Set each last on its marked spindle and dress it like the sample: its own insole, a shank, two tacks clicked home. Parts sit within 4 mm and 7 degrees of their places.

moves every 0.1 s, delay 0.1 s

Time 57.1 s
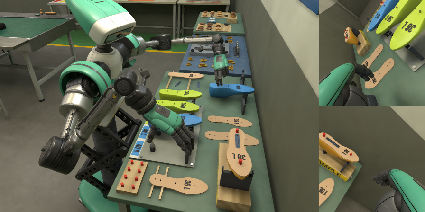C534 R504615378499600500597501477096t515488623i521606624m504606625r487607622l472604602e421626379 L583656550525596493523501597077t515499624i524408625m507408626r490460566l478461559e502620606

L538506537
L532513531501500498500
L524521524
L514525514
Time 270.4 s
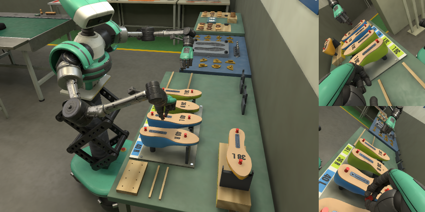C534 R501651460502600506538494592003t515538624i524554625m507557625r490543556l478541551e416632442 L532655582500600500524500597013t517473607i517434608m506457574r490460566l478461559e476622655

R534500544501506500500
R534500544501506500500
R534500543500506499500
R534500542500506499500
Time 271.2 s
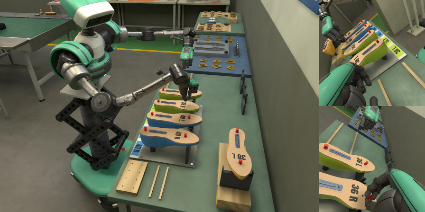C534 R530652497504600506554493584003t515538624i524554625m507557625r490543556l478541551e441635460 L532655582500600500524500597013t517473607i517434608m506457574r490460566l478461559e476622655

R508515510
R503511503500501500500
R500504500
hold
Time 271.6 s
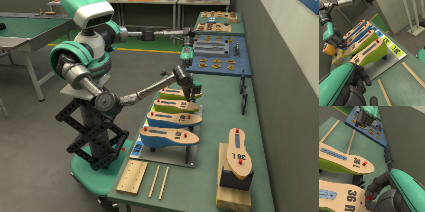C534 R532656500503600506555493583003t515538624i524554625m507557625r490543556l478541551e442636462 L532655582500600500524500597013t517473607i517434608m506457574r490460566l478461559e476622655

hold
R500504500
R500508500
R500511500e497501498
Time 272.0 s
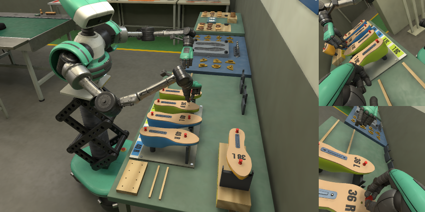C534 R532657500504600506555493583003t515538624i524554625m507557625r490543556l478541551e442636462 L532655582500600500524500597013t517473607i517434608m506457574r490460566l478461559e476622655

R500510500
R500509499
R500509500
R500506500t502510497
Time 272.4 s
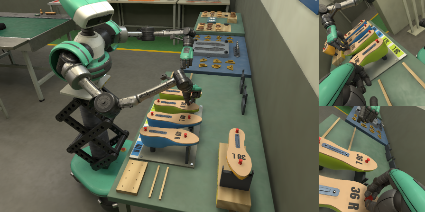C534 R532662499504600506555493583003t515538624i524554625m507557625r490543556l478541551e441638462 L532655582500600500524500597013t517473607i517434608m506457574r490460566l478461559e476622655

hold
hold
R500500500
Rt501508498i499496499m499496498
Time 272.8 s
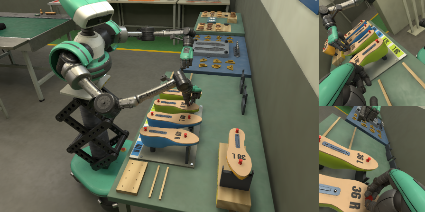C534 R532662499504600506555493583003t515538624i524554625m507557625r490543556l478541551e440638462 L532655582500600500524500597013t517473607i517434608m506457574r490460566l478461559e476622655

Rt500503499i499499499m500499499
Rt500499500i500501500m500501500
Rt500499500i500501500
Rt500498500i500502500m500502500
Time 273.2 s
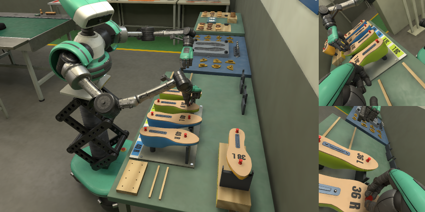C534 R532662499504600506555493583006t515536624i524556625m507558625r490543556l478541551e440638462 L532655582500600500524500597013t517473607i517434608m506457574r490460566l478461559e476622655

Rt500498500i500502500m500503500
Ri500502500
Rm500501500
Ri500502500r500499502l500499502
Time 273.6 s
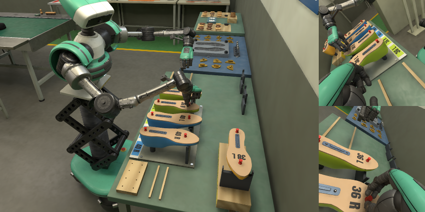C534 R532663499504600506555493583010t515534624i524558625m507561625r490543556l478541551e441638462 L532655582500600500524500597013t517473607i517434608m506457574r490460566l478461559e476622655

R499495500t500499500i500502500r500499504
R500491500r500499503l500498505
R500490500497500502500i499501500r500499506l500499503
R500492500494500504500t500499500
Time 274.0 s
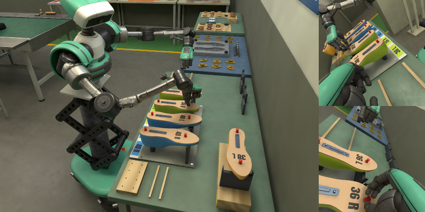C534 R532660499503600504555495583012t515533624i524560625m507561625r490541561l478539556e441637462 L532655582500600500524500597013t517473607i517434608m506457574r490460566l478461559e476622655

R501495500495500503500i500501500r500499505l501500502
Rr500500502
Rr500500502
Rt500502500i500498500m500498500l500500503
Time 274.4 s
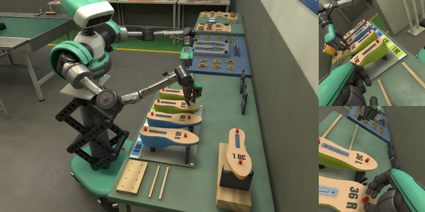C534 R532659499500600500555500584013t515533624i524561625m507561625r490540565l479539557e443635463 L532655582500600500524500597013t517473607i517434608m506457574r490460566l478461559e476622655

Rt500505500i500496500m500496500
hold
Rt500504500i500496500m500496500
Rt500504500i500496500m500496500
Rt500504500i500496500m500496500
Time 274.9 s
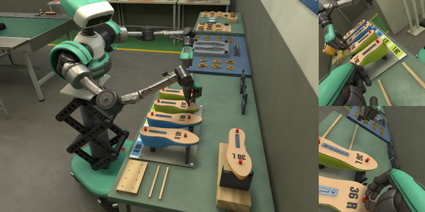C534 R532659499500600500555500584003t515538624i524556625m507556625r490540566l478539560e443635463 L532655582500600500524500597013t517473607i517434608m506457574r490460566l478461559e476622655

Rt500504500i500495500m500496500
Rt500501499i499499500m499500500
R499501500t501506498i499497499m499497499r500500499l501500498
R499506500t501511496i498495498m499495498r500500497l501500497
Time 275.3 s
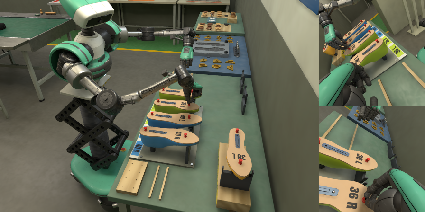C534 R532659499500600500555500584000t515541624i524552625m506552625r490540566l478539560e443635463 L532655582500600500524500597013t517473607i517434608m506457574r490460566l478461559e476622655

R499511499t501511497
R500515499t500503500i500498500m501500501r500500497l501500497
R499521498t501506498i500497499m500499500r500500497
R499526498t501509496i499495498m500497499l500500498
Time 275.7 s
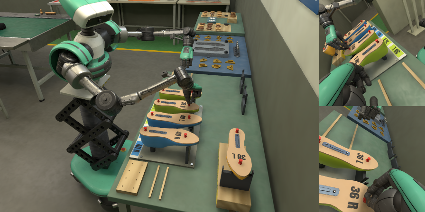C534 R532660499501600500555499584000t515543624i523551625m506550623r490540563l479539557e443635463 L531655583500600500524500597013t517473607i517434608m506457574r490460566l478461559e476622655

R499531498t501510496r500500497l500500498
R500532497m500497500l500500498
Rr500501497l500501498
hold
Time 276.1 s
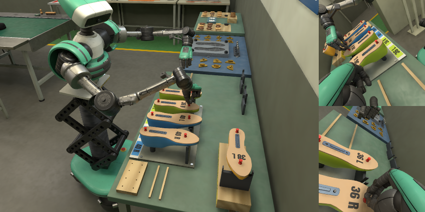C534 R532661499503600501555498584000t515544623i524551625m506550622r490540559l479540554e442636463 L530655583500600500524500597013t517473607i517434608m506457574r490460566l478461559e476622655

hold
R500521497r500501498l500501498
R500509497t501509497i499496498r500501499
R499490498t501501500i500502500m500503502r500500501l500500501
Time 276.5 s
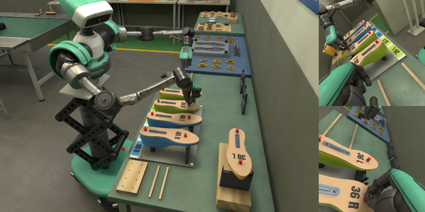C534 R532661499502600500555499584000t515544623i524551625m506550623r490541557l478541552e442636463 L531655583500600500524500597013t517473607i517434608m506457574r490460566l478461559e476622655

R496470499t500488501i502512501m501514503r500499506l500499503
R487454502t500479501i501518501m501520501r500499505l501498507
R476453506t500480501i500517500m500517501
R465463509r500500502
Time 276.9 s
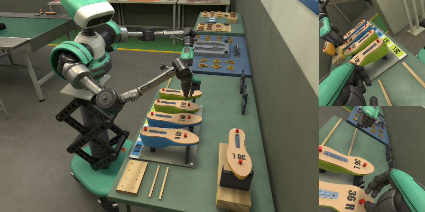C534 R528648499500600500555500584020t515530624i525565626m507566625r490540562l479539556e443632461 L532655582500600500524500597013t517473607i517434608m506457574r490460566l478461559e476622655

R459472510t500495500r500500502l500500502e481497481
R456478511m500501500r500500502
R456481510r500500502
R464485509r500500502
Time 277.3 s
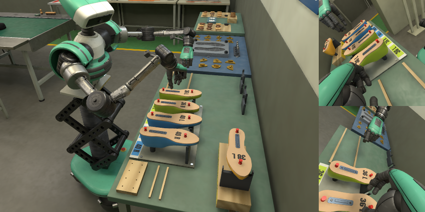C534 R509635504501600500555500583035t515522624i524572625m506571626r490540564l479539559e434631453 L532655582500600500524500597013t517473607i517434608m506457574r490460566l478461559e476622655

R475490506
R487495503
hold
hold
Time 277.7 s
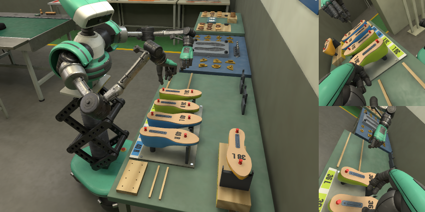C534 R502632505500600500555500583035t515522624i524572625m506572625r490540566l479539559e431631450 L532655582500600500524500597013t517473607i517434608m506457574r490460566l478461559e476622655

hold
hold
hold
hold
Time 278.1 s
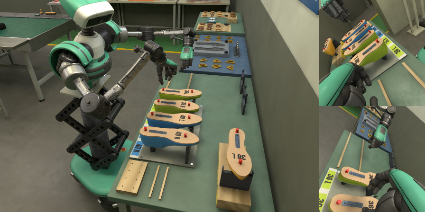C534 R502633505500600500555500584035t515522624i524572625m506572625r490540566l479539559e431631450 L532655582500600500524500597013t517473607i517434608m506457574r490460566l478461559e476622655

hold
hold
hold
hold
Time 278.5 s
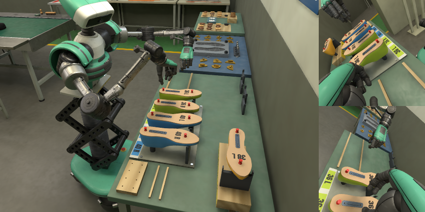C534 R502633505500600500555500584035t515522624i524572625m506572625r490540566l479539559e431631450 L532655582500600500524500597013t517473607i517434608m506457574r490460566l478461559e476622655

done
